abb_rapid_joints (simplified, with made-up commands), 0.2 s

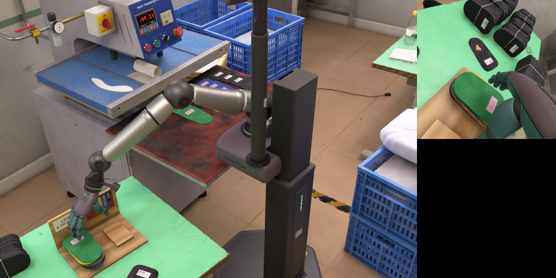R joints -71 65 -4 56 29 33 -43, 264 673 128, 0 -9 -100, -5 99 -10, 96, tips 15 -18 120, 21 112 121, 4 112 122, -13 113 119, -28 110 99. Torso joints 723. Base. Camera -865 1188 1296, 58 -57 -58, -72 -69 -5
MoveAbsJ [-70.7,65.1,-3.9,55.6,28.9,32.8,-43.4], v10, fine, tool0;
g_MoveTo 96.0;
Set_thumb [15.1,-17.7,120.3];
Set_index [21.1,111.6,120.7];
Set_middle [3.9,112.2,122.0];
Set_ring [-12.8,112.8,118.5];
Set_little [-28.4,109.7,98.6];
Set_torso [722.6];
Set_base [0.0,0.0,0.0];

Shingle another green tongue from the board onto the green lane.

MoveAbsJ [-70.2,63.0,-2.6,61.0,32.7,25.6,-45.6], v150, fine, tool0;
Set_thumb [15.0,-17.0,119.8];
Set_index [20.9,112.5,120.1];
Set_middle [3.9,112.8,122.0];
Set_ring [-12.7,112.8,118.5];
Set_little [-28.4,109.9,98.9];
Set_torso [721.8];
Set_base [0.0,-0.1,0.0];
